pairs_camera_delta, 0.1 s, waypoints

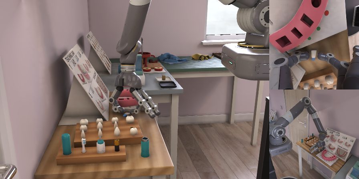R -31 100 1160, -2 99 12, 91 7 -41, 22, tips 0 -25 157, 30 123 159, 0 20 158, -30 124 158. Base. Camera 435, -2 -96 -28

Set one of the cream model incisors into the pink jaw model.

position x=+0 y=+2 z=+0 rotation rx=+0.6 ry=+1.0 rz=+0.3 grip=+4 thumb thumb_x=+0 thumb_y=+0 thumb_z=+1 index index_x=+0 index_y=+2 index_z=-2 middle middle_x=+0 middle_y=+4 middle_z=+2 ring ring_x=+0 ring_y=+1 ring_z=-1 | base forward=+0 left=+0 turn_left=+0.0
